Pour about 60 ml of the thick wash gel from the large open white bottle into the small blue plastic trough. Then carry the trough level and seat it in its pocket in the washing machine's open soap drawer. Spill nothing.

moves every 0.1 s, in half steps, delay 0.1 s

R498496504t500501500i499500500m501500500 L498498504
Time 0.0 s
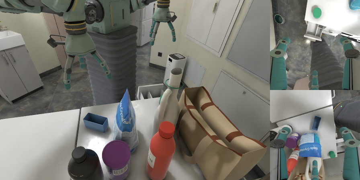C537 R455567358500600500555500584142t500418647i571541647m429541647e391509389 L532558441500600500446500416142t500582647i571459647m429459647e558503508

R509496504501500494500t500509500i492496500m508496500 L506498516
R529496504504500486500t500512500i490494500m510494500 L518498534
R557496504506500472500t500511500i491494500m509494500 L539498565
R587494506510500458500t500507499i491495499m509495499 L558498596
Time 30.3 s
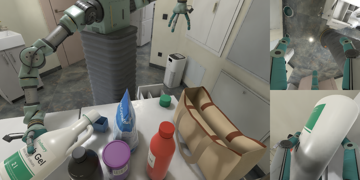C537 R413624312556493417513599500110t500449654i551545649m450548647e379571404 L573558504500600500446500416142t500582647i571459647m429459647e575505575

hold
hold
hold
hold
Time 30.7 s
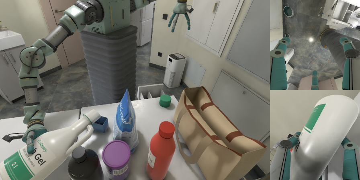C537 R413624312556493417513599500110t500449654i551545649m450548647e379571404 L573558504500600500446500416142t500582647i571459647m429459647e575505575

hold
hold
hold
hold
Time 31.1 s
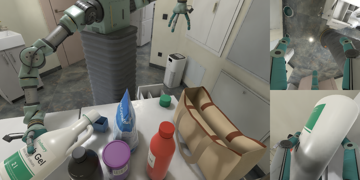C537 R413624312556493417513599500110t500449654i551545649m450548647e379571404 L573558504500600500446500416142t500582647i571459647m429459647e575505575

R500486504
R500482504505500494500
R501478507509500489500
R501474507513500486500
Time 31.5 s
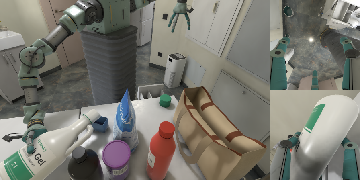C537 R413623312556493417514599501110t500449654i551545649m450548647e378571404 L573558504500600500446500416142t500582647i571459647m429459647e575505575

R503472508515498485500
R503470508515498485500
R503470508515500487500
R503478508511500490500
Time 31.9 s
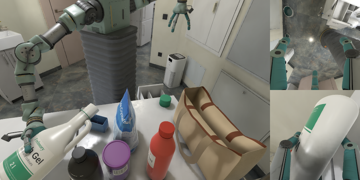C537 R414621312556496417521597509110t500449654i551545649m450548647e377566402 L573558504500600500446500416142t500582647i571459647m429459647e575505575

hold
hold
R500488504498500499500
hold
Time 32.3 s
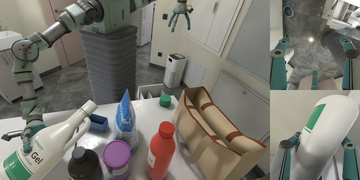C537 R414620312555498417524596513110t500449654i551545649m450548647e376562401 L573558504500600500446500416142t500582647i571459647m429459647e575505575

hold
hold
hold
hold
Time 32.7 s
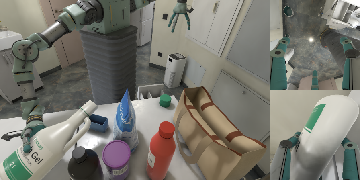C537 R414620313555497417524596513110t500449654i551545649m450548647e376562401 L573558504500600500446500416142t500582647i571459647m429459647e575505575

hold
R507478510503498497500
R517468516508494492500
R533448528514492484500
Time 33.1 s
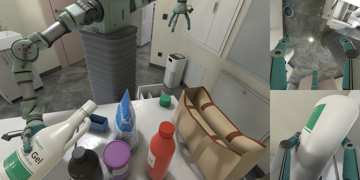C537 R415619313556499417525596515110t500449654i551545649m450548647e375560400 L573558504500600500446500416142t500582647i571459647m429459647e575505575

R551436542518490475500
R565428562517494466500
R572428578514500458500
R571432591507508455500e515460481
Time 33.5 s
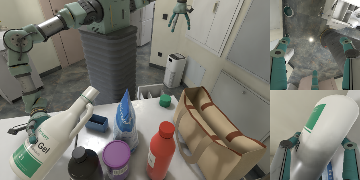C537 R422611319559498419536590524110t500449654i551545649m450548647e376550397 L573558504500600500446500416142t500582647i571459647m429459647e575505575

R567438600501516454500e504494495
R562444606496522455500e486530516
R560450612495526458500e474564534
R560454616494530460500e468596552
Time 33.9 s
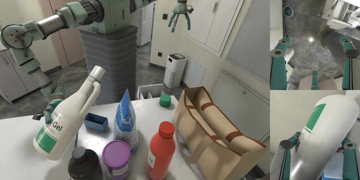C537 R434603336547486413562575521110t500449654i551545649m450548647e376548397 L573558504500600500446500416142t500582647i571459647m429459647e575505575

R562456622492534464500e473626565
R566462628495536467500e491650575
R569466631499536469500e514668583
R572472633503534473500e540674588
